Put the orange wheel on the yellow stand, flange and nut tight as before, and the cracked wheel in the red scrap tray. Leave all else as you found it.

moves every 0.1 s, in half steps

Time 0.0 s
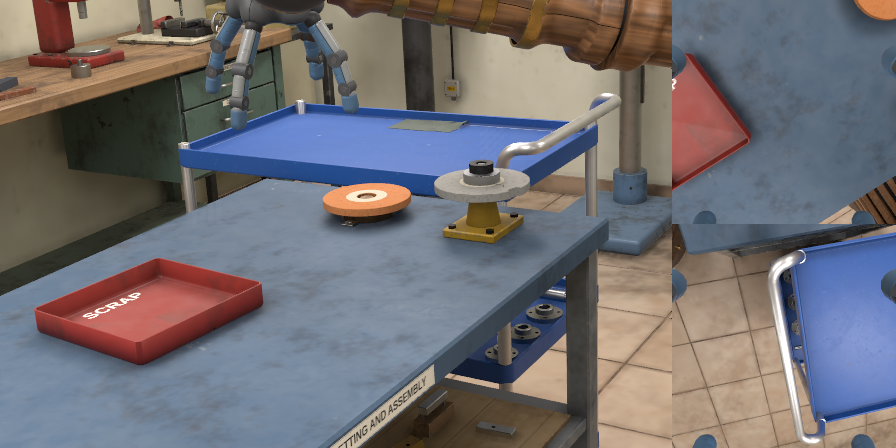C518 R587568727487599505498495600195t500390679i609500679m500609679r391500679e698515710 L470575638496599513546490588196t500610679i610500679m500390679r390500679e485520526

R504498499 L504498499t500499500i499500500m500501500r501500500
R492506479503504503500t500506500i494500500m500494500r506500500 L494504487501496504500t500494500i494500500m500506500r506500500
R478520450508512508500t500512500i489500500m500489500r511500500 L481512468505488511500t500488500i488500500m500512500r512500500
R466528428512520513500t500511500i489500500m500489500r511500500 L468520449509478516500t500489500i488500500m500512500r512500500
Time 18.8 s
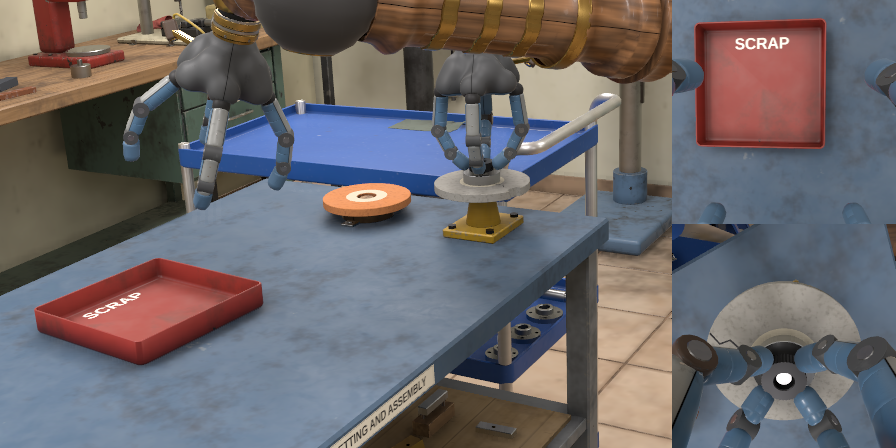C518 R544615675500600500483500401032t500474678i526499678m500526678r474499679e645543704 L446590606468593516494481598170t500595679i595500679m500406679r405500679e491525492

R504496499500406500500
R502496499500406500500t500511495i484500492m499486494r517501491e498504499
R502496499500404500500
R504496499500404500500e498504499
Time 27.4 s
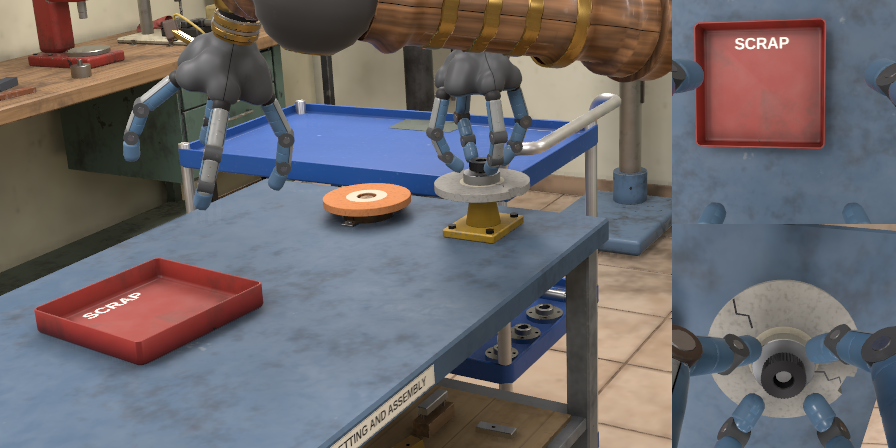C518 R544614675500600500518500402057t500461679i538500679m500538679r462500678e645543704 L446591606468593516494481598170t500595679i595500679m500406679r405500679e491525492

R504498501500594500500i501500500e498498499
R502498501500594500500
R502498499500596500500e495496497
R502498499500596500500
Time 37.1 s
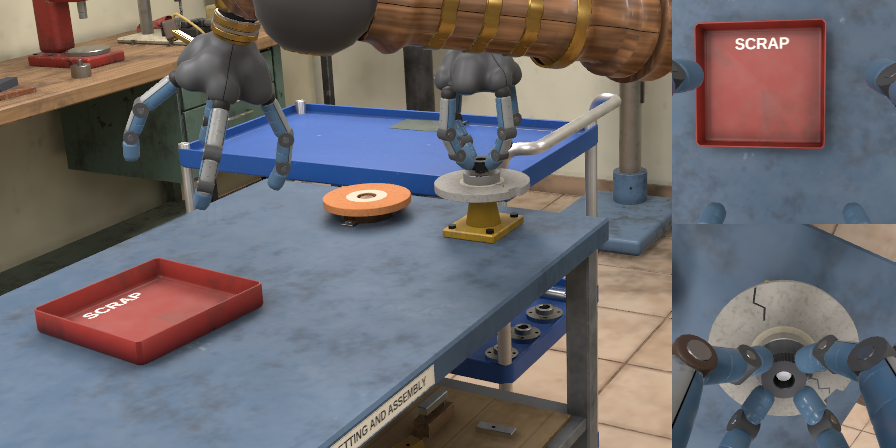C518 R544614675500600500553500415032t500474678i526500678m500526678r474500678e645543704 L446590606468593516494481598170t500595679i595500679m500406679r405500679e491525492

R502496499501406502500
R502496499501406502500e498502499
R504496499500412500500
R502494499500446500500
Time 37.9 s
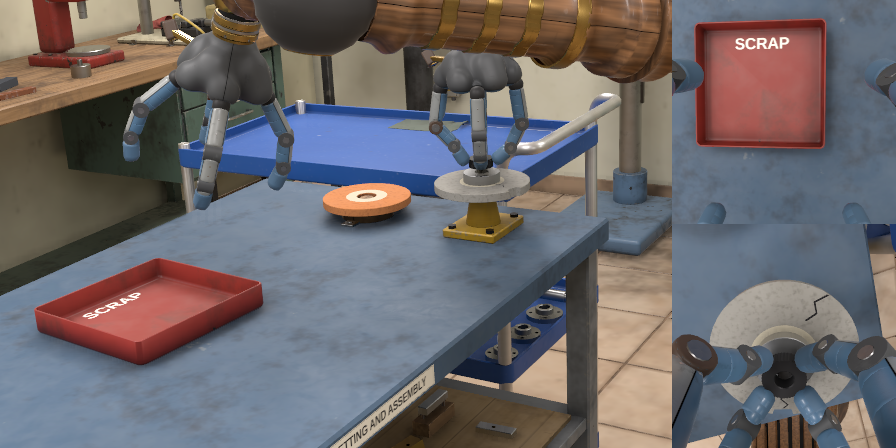C518 R544613675500600500599500486032t500474678i526500678m500526678r475500678e645544704 L446590606468593516494481598170t500595679i595500679m500406679r405500679e491525492

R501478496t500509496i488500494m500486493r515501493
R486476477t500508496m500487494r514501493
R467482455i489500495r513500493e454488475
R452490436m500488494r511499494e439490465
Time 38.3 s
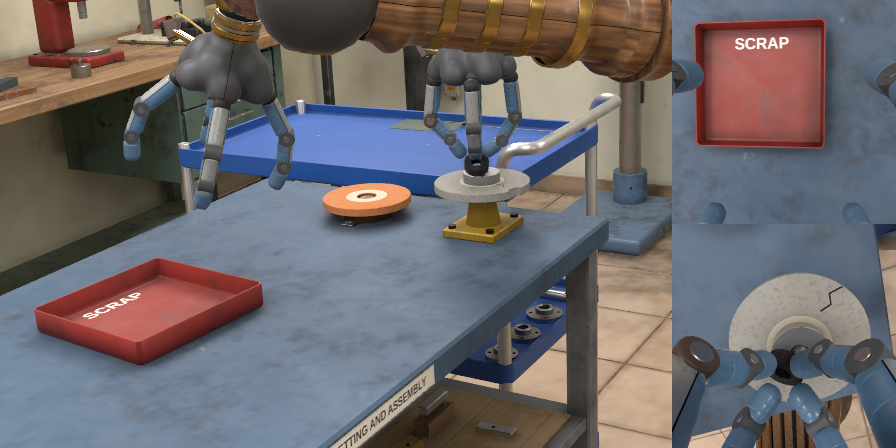C518 R540609670500600500599500486017t500480675i518500674m501516674r485501673e640542702 L446590606468593516494482598170t500595679i595500679m500406679r405500679e491525492

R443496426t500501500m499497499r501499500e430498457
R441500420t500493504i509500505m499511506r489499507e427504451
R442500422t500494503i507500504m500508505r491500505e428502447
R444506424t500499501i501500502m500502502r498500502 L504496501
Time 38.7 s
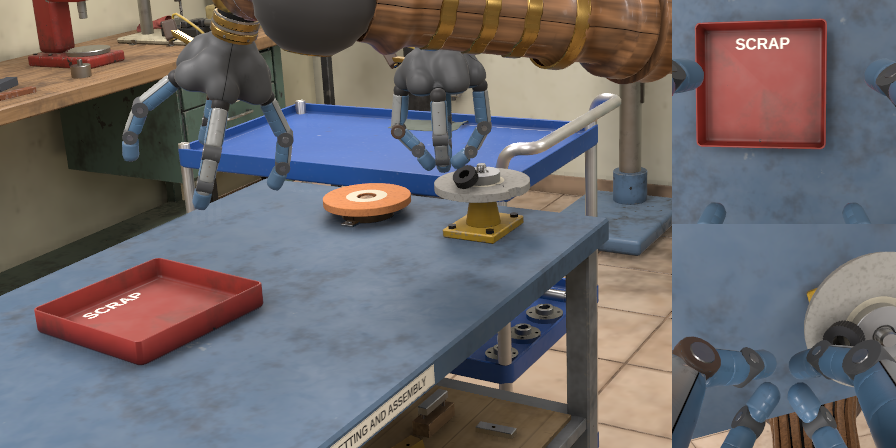C518 R527609654501600500599499486025t500476677i522500677m500521677r480500677e624541691 L446590606468593516494481598170t500595679i595500679m500406679r405500679e491525492

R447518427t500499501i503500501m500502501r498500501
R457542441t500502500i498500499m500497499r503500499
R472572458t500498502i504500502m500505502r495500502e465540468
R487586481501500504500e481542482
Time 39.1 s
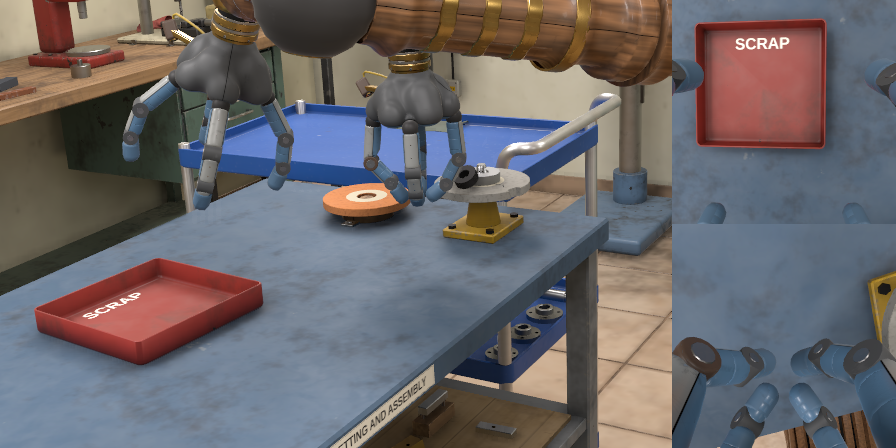C518 R516619641501600500599499486023t500477678i522500677m500520677r480500677e612547682 L446590606468593516494481598170t500595679i595500679m500406679r405500679e491525493

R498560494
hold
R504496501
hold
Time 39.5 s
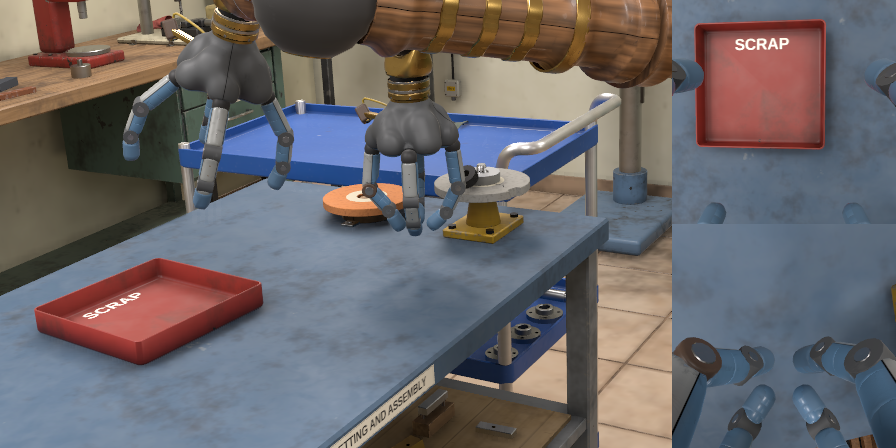C518 R516626641500600500599500486029t500475679i524500678m500524678r475500678e612550681 L446590606468593516494481598170t500595679i595500679m500406679r405500679e491525493

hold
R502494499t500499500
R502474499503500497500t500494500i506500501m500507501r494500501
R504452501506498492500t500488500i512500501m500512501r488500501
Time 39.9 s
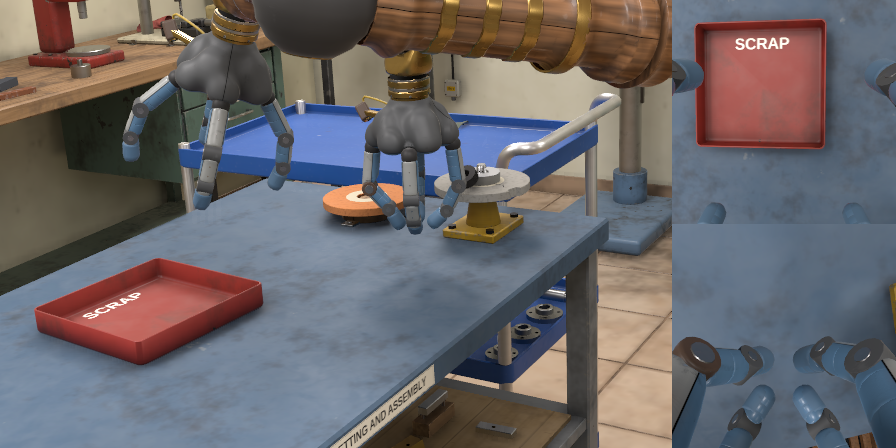C518 R516626640500600500599500486030t500475679i525500678m500525678r475500678e612549681 L446591606468593516494481598170t500595679i595500679m500406679r405500679e491525493

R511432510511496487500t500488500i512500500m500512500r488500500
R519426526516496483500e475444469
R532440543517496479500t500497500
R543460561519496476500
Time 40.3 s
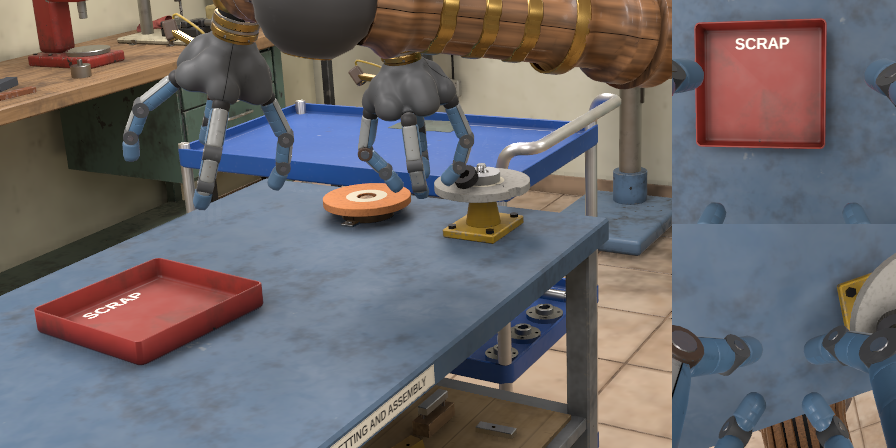C518 R520611646513599511599489488055t500462679i537500679m500537679r463500679e609539677 L446590606468593516494481598170t500595679i595500679m500406679r405500679e491525493

R548480570519494476500
R549494574517494479500e504472499
R547502566514496484500e506462500
R539498554511498487500e506472500
